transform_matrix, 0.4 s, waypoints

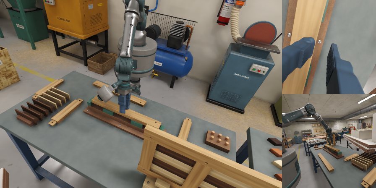R 709 232 905, 23 12 -97, 97 -4 23, 27. Base. Camera 1276 507 1535, -74 -24 -63, -39 92 10
matrix: 0.010 0.973 0.231 0.709 0.991 -0.040 0.124 0.232 0.130 0.228 -0.965 0.905; gripper: 0.027
base: 0.000 0.000 0.000

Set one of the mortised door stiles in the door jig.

matrix: -0.008 0.891 0.454 0.681 0.982 -0.080 0.174 0.235 0.191 0.447 -0.874 0.915
